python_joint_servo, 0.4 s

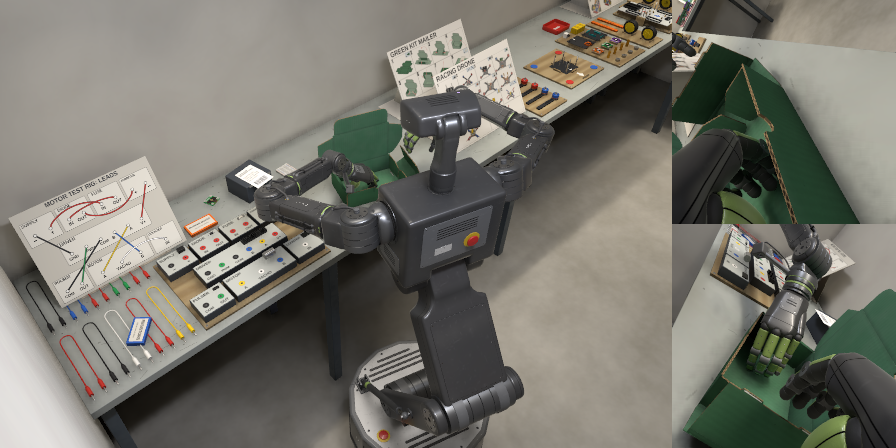R joints 71 57 -69 81 129 -73 -71, 490 -232 971, 1 27 -96, 5 96 27, 73, tips 15 3 125, 21 92 126, 4 92 125, -12 89 121, -28 92 108. L joints 76 31 -91 95 87 -44 -38, 482 0 869, 24 -4 -97, 6 100 -2, 61, tips 15 -9 125, 21 -85 126, 4 -85 125, -13 -86 122, -27 -86 110. Torso joints 411. Base. Camera -917 671 2212, 67 -27 -69, -41 -91 -3
right.servo_j([1.245, 1.002, -1.202, 1.420, 2.244, -1.277, -1.247])
right.gripper.move(0.073)
right.move_thumb(0.015, 0.003, 0.125)
right.move_index(0.021, 0.092, 0.126)
right.move_middle(0.004, 0.092, 0.125)
right.move_ring(-0.012, 0.089, 0.121)
right.move_little(-0.028, 0.092, 0.108)
left.servo_j([1.320, 0.539, -1.581, 1.652, 1.525, -0.761, -0.668])
left.gripper.move(0.061)
left.move_thumb(0.015, -0.009, 0.125)
left.move_index(0.021, -0.085, 0.126)
left.move_middle(0.004, -0.085, 0.125)
left.move_ring(-0.013, -0.086, 0.122)
left.move_little(-0.027, -0.086, 0.110)
torso.move(0.411)
base.move(0.000, 0.000, 0.000)

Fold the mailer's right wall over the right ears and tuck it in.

right.servo_j([1.163, 1.012, -1.155, 1.339, 2.347, -1.301, -1.380])
right.gripper.move(0.061)
right.move_thumb(0.015, 0.008, 0.125)
right.move_index(0.021, 0.085, 0.126)
right.move_middle(0.004, 0.084, 0.125)
right.move_ring(-0.012, 0.083, 0.121)
right.move_little(-0.028, 0.086, 0.109)
left.servo_j([1.306, 0.529, -1.595, 1.635, 1.515, -0.757, -0.673])
left.gripper.move(0.065)
left.move_thumb(0.016, -0.009, 0.125)
left.move_index(0.022, -0.092, 0.125)
left.move_little(-0.028, -0.089, 0.109)
